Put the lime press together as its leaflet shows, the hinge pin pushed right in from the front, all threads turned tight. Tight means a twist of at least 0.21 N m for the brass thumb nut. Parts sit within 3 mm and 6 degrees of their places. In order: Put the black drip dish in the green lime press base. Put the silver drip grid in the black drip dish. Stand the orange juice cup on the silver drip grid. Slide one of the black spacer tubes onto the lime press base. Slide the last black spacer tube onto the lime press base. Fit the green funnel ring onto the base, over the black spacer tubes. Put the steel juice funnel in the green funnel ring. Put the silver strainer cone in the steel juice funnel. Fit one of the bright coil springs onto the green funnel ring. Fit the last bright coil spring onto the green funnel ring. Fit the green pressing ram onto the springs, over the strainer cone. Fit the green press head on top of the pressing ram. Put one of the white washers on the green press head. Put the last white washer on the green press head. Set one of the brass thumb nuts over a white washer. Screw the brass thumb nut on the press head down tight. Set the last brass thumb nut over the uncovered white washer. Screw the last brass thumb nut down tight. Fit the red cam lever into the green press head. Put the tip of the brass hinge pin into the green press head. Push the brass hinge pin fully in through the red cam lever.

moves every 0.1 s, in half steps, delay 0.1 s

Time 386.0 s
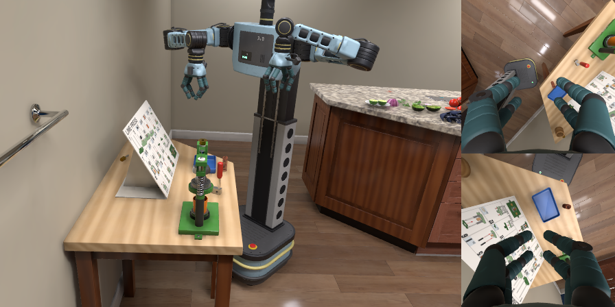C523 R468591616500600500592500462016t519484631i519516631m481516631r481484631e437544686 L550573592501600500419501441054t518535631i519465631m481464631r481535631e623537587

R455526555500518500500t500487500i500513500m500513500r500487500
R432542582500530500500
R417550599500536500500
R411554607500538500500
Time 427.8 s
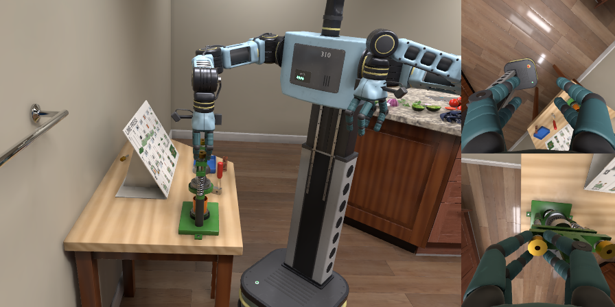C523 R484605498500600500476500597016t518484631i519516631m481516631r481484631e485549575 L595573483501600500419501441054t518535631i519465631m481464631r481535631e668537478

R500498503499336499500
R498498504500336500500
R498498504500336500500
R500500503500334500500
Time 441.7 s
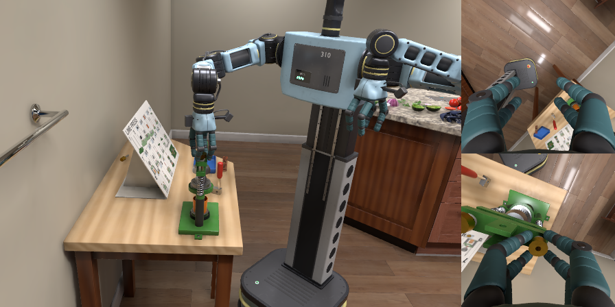C523 R484606498500600500542500409016t518484632i519516631m481516631r481484632e486554575 L595573483501600500419501441054t518535631i519465631m481464631r481535631e668537478

R501496504500356500500t500500499
R500498503500350500500
R500498503500346500500
R500500503500346500500
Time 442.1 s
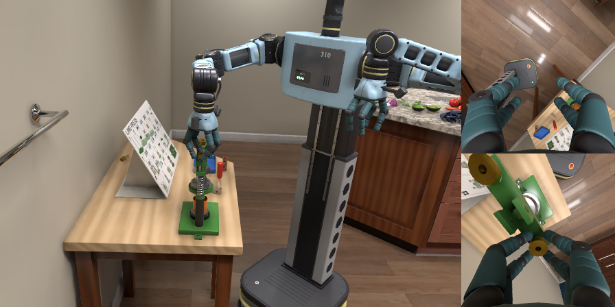C523 R484606498500600500592500462015t518485631i519516631m481516631r481485632e485553575 L595573483501600500419501441054t518535631i519465631m481464631r481535631e668537478

R500498503500346500500
R500498503500346500500
R501498504500346500500
R501500504500344500500
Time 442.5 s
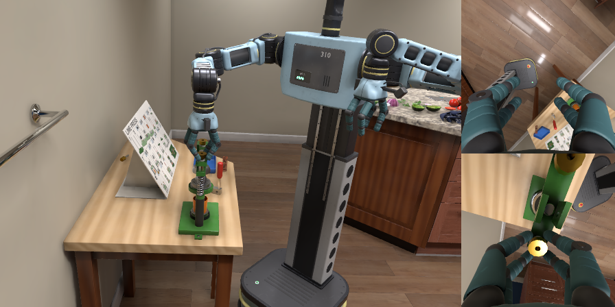C523 R484606498500600500590500543015t518485631i519516631m481515631r481485632e485551575 L595573483501600500419501441054t518535631i519465631m481464631r481535631e668537478

R500500503500344500500
R500500503500344500500
R500498503499346501500
R500498503499346501500
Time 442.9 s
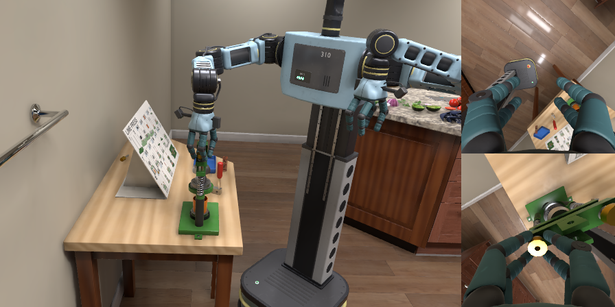C523 R484606498500600500529500596015t518485631i519515631m481515631r481485632e485550575 L595573483501600500419501441054t518535631i519465631m481464631r481535631e668537478

R498498504499346501500
R500500506500346500500
R500500506500346500500
R501500504500346500500
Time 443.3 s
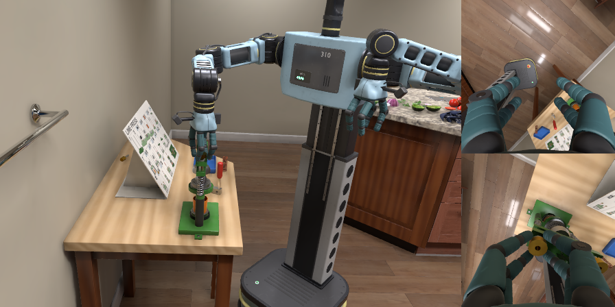C523 R484606498500600500449500586015t518485631i519515631m481515631r481485632e484549575 L595573483501600500419501441054t518535631i519465631m481464631r481535631e668537478

R500498503500344500500
R500498503500344500500
R500498503500344500500
R500500503500346500500
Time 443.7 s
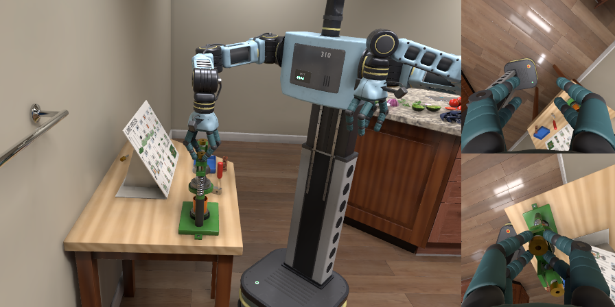C523 R484606498499600500402500520015t518485631i519515631m481515631r481485632e484548575 L595573483501600500419501441054t518535631i519465631m481464631r481535631e668537478

R500500503501346499500t500504500i500496500m500497500r500505500
R500500503501346499500t500505500i500494500m500495500r500506500
R500498503501348499500t500505500i500494500m500495500r500506500
R500498503500382500500t500505500i500494500m500495500r500506500
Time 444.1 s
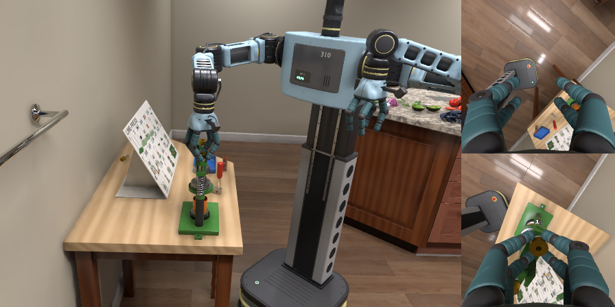C523 R484606498500600500419500441008t518488631i519512632m481512631r481489632e484547575 L595573483501600500419501441054t518535631i519465631m481464631r481535631e668537478

R501498504500428500500t500505500i500499499m500495500r500502499
Rt500504499i500493497m500495498r500507497
Rt500514492i500475487m500478488r500524487
Rt500523485i500462474m500465475r500537474
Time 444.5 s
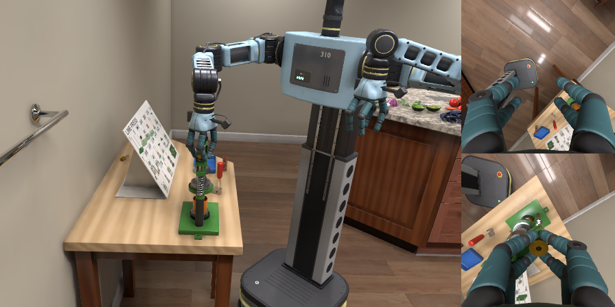C523 R484606498500600500449500414000t519493631i519509631m481508631r481493631e484547575 L595573483501600500419501441054t518535631i519465631m481464631r481535631e668537478

R500498503t500526482i500460468m500462469r500539468
Rt499522485i500463469m500466471r500535470
Rt498520486m500467472
R501496504500502500500
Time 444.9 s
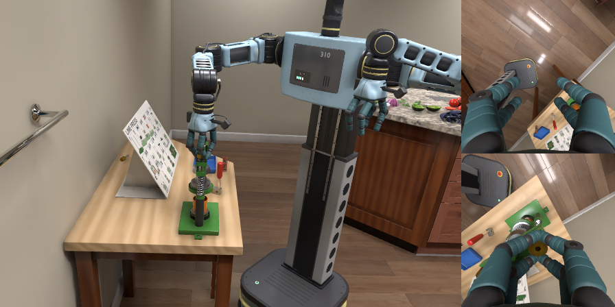C523 R484606498500600500450500413000t521499627i519505630m481502628r481497630e484547575 L595573483501600500419501441054t518535631i519465631m481464631r481535631e668537478

R501496504500534500500
R501496504500576500500r500536469
R501496504500614500500
R501496504499634501500
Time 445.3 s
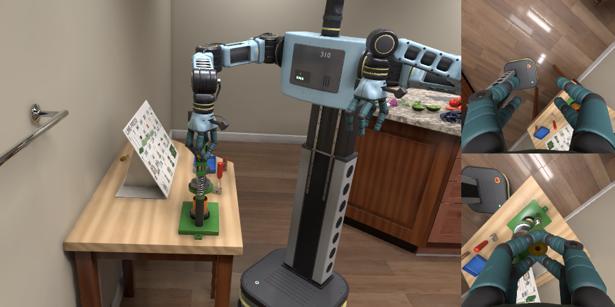C523 R484606498500600500433500426000t521500627i519506631m481502628r481497630e484547575 L595573483501600500419501441054t518535631i519465631m481464631r481535631e668537478

R501496504499642501500
R501498504499644501500
R501498504500644500500i500461467
R501498504500644500500
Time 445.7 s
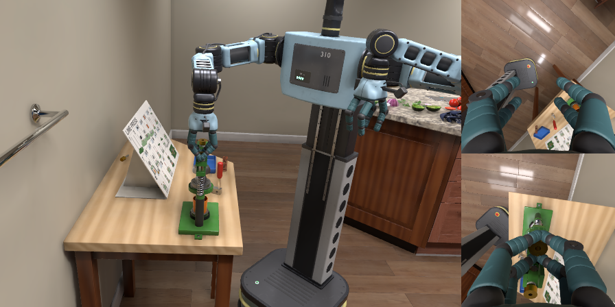C523 R484606498500600500400500492000t521500627i519507632m481502628r481496630e484548575 L595573483501600500419501441054t518535631i519465631m481464631r481535631e668537478

R501498504500644500500m500468473r500537468
R501498504500644500500
R500496503499644501500
R500496503499644501500
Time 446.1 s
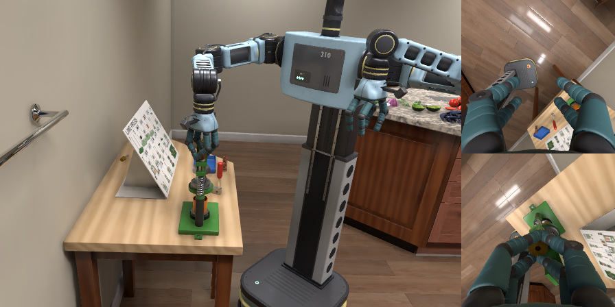C523 R484606498500600500423500564000t521500627i519507632m481501628r481495631e484548575 L595573483501600500419501441054t518535631i519465631m481464631r481535631e668537478

R500496503499644501500r500538467
R500498503500644500500
R500498503500644500500
R498498504500644500500
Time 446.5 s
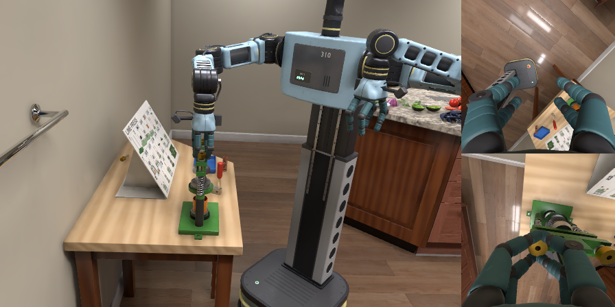C523 R484606498500600500489500599000t521500627i519507632m481501628r481495631e484549575 L595573483501600500419501441054t518535631i519465631m481464631r481535631e668537478

R498498504500644500500
R498496504500644500500i500460466
R498496504500644500500
R498496504500644500500
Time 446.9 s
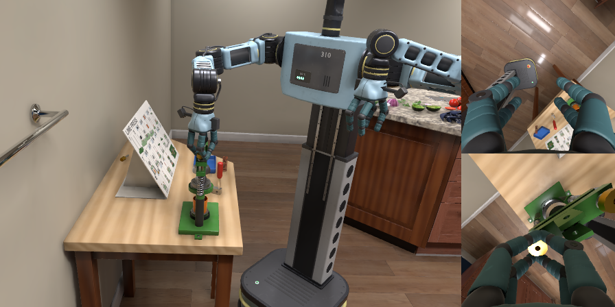C523 R485606498500600500562500579000t521500627i519507632m481501628r481494632e485550575 L595573483501600500419501441054t518535631i519465631m481464631r481535631e668537478

R500496506499644501500
R500496506499644501500
R500496506500644500500
R500496506500644500500
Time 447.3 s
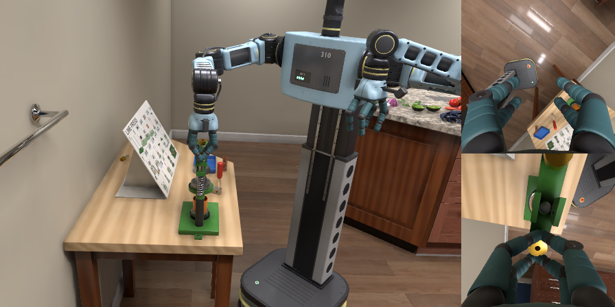C523 R484606498500600500599500513000t521500627i519507632m481500627r481494632e485551575 L595573483501600500419501441054t518535631i519465631m481464631r481535631e668537478

R500496506500644500500
R500496506500644500500
R500496506500644500500r500540465
R501496507499642499500m500470475
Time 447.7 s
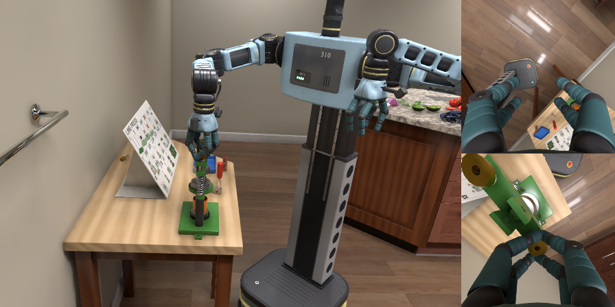C523 R484606498500600500580500440000t521500626i519507632m481500627r481493632e485552575 L595573483501600500419501441054t518535631i519465631m481464631r481535631e668537478

R501496507499610501500
hold
R501496507500530500500
hold
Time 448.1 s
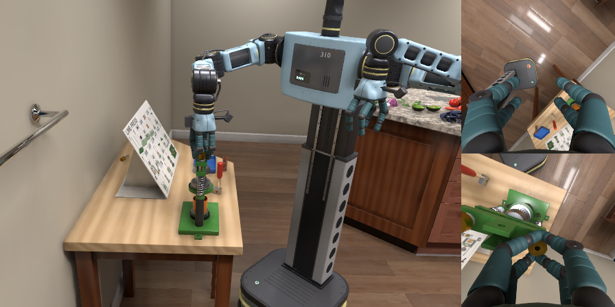C523 R484607498500600500536500407000t521500626i519507632m481500627r481493632e485553575 L595573483501600500419501441054t518535631i519465631m481464631r481535631e668537478

hold
hold
R500498506
hold
hold
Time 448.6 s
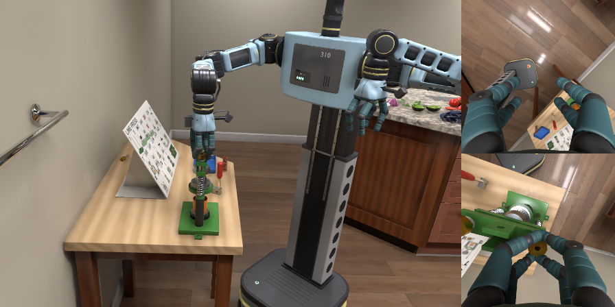C523 R484607498500600500533500406000t521500626i519507632m481500627r481493632e485553575 L595573483501600500419501441054t518535631i519465631m481464631r481535631e668537478

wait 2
Rt498516490i500464471m500474479r500537470
Rt498503498i500481487m500491493r500520486
Rt498488503i500503498m500511502r500498497
Rt498482504i500511500m500518504r500489500
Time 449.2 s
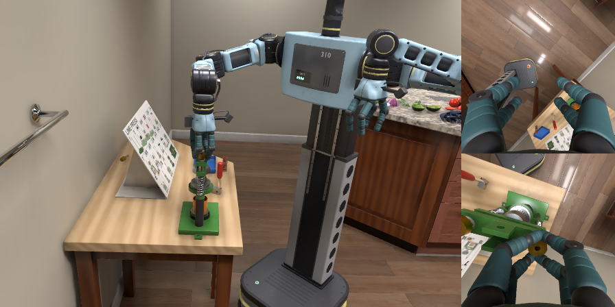C523 R484607498500600500533500406000t521500626i519506631m481500627r481494631e485554575 L595573483501600500419501441054t518535631i519465631m481464631r481535631e668537478

Rt499481505i500514502m500520505r500487502
Rt499487503i500511502m500517504r500489502
R503500503500500500500t499493502i500505501m500508502r500496501
Rt499496501i500499500m500499500
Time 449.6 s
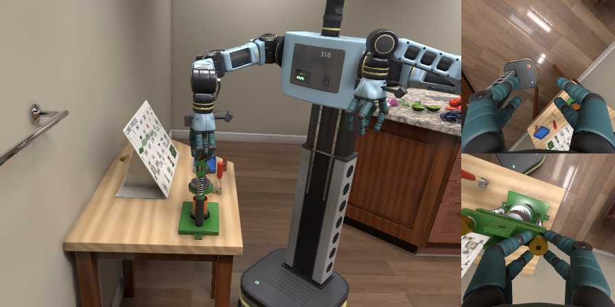C523 R484606498500600500533500406018t519484630i519518632m481518631r481483632e486553575 L595573483501600500419501441054t518535631i519465631m481464631r481535631e668537478

R501500507499468501500m500496499r500501499
R501498507499422501500t500499501r500502499
R501498507500378500500t500500501
R501498504500354500500i500499500m500498500r500501500
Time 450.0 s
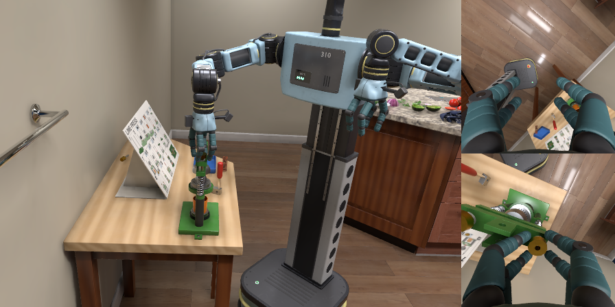C523 R484606498500600500545500411020t518481631i519517632m481518631r481483631e485553575 L595573483501600500419501441054t518535631i519465631m481464631r481535631e668537478

R500500503500344500500t500503499i500498499r500501500
R497502503500342500500
R498500504500340500500
R501498504500340500500
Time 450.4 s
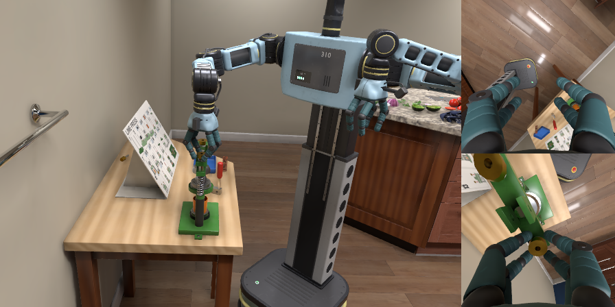C523 R484606498500600500595500470016t518484631i519516631m481516631r481484631e485552575 L595573483501600500419501441054t518535631i519465631m481464631r481535631e668538478

R501498504500340500500
R501498504500342500500
R500500503500342500500
R500498503500340500500m500499500r500501500
